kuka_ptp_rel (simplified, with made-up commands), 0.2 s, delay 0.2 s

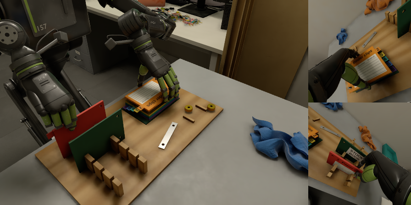R joints 85 60 -83 130 -125 82 -108, 438 -202 910, 0 0 -100, 100 0 0, 6, tips 15 32 125, 15 62 126, 6 44 74, -10 40 66, -21 39 59. L joints 54 30 -57 119 31 -100 63, 467 87 857, -1 -1 -100, -100 2 1, 96, tips 18 14 122, 22 -102 124, 3 -101 124, -13 -114 118, -28 -111 97. Torso joints 340. Base. Camera 870 -370 1314, -51 58 -64, 75 66 -1

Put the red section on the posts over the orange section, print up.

R: GRIP(0.0)
R: SET_thumb({thumb_x 0.1, thumb_y 4.2, thumb_z 0.1})
R: SET_index({index_x 0.5, index_y -4.5, index_z 0.1})
L: PTP_REL {A1 -0.19, A2 0.11, A3 -0.07, A4 -0.02, A5 -0.15, A6 0.22, A7 -0.01}
L: GRIP(85.6)
